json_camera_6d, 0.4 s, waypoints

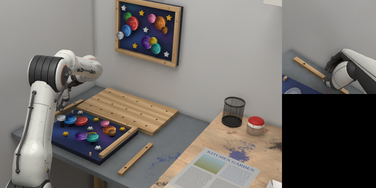R -370 48 1701, -21 80 56, -77 -49 42, 23, tips 21 44 177, 33 88 178, 9 89 178, -14 57 94, -31 56 84. Base. Camera 886, 3 -89 -46
{"arm": {"position": [-0.370, 0.048, 1.701], "rotation": [-0.606, 0.344, -0.717, -0.769, -0.486, 0.416], "gripper": 0.023, "thumb": [0.021, 0.044, 0.177], "index": [0.033, 0.088, 0.178], "middle": [0.009, 0.089, 0.178], "ring": [-0.014, 0.057, 0.094], "little": [-0.031, 0.056, 0.084]}, "base": [0.000, 0.000, 0.000]}

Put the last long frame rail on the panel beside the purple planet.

{"arm": {"position": [-0.371, 0.074, 1.713], "rotation": [-0.607, 0.336, -0.720, -0.772, -0.467, 0.433], "gripper": 0.023, "thumb": [0.022, 0.044, 0.177], "index": [0.033, 0.088, 0.178], "middle": [0.009, 0.089, 0.177], "ring": [-0.014, 0.057, 0.094], "little": [-0.030, 0.056, 0.084]}, "base": [0.000, 0.000, 0.000]}
